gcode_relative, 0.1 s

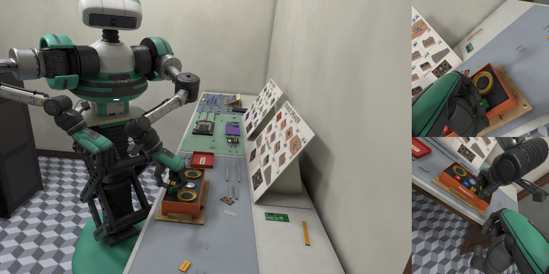R 407 -214 928, 0 0 -100, 77 64 0, 10, tips 18 29 107, 18 64 108, 6 44 74, -10 41 66, -21 39 60. L 544 -58 868, 0 0 -100, -71 -70 0, 3, tips 18 -34 106, 18 -58 108, 7 -45 63, -10 -43 56, -22 -42 51. Base. Camera 1156 -486 1347, -68 63 -37, 66 75 5

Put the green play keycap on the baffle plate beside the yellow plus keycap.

T1 G91 G1 X0.0 Y0.0 Z0.0 A0.0 B0.0 C0.0 S9.9
T2 G91 G1 X0.2 Y-0.4 Z-1.4 A0.0 B0.0 C0.0 S0.0
